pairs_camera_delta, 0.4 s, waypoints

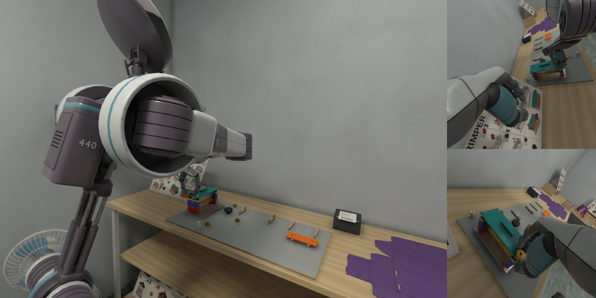R -186 230 1245, -3 99 16, 99 6 -15, 31, tips 21 32 153, 34 84 154, 9 84 154. L -355 46 1451, -4 99 14, -100 -4 5, 20, tips 21 -38 153, 30 -79 155, 6 -78 154. Camera 550, 4 -99 -14

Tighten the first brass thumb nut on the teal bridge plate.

R: position x=+1 y=-2 z=-2 rotation rx=-0.5 ry=-28.7 rz=-3.9 grip=+1 thumb thumb_x=+0 thumb_y=+0 thumb_z=+0 index index_x=+0 index_y=+0 index_z=+0 middle middle_x=+0 middle_y=+1 middle_z=+0 | L: position x=+0 y=+0 z=+0 rotation rx=+0.0 ry=+0.1 rz=+0.0 grip=+1 thumb thumb_x=+0 thumb_y=+0 thumb_z=+0 index index_x=+0 index_y=+0 index_z=+0 middle middle_x=+0 middle_y=+0 middle_z=+0
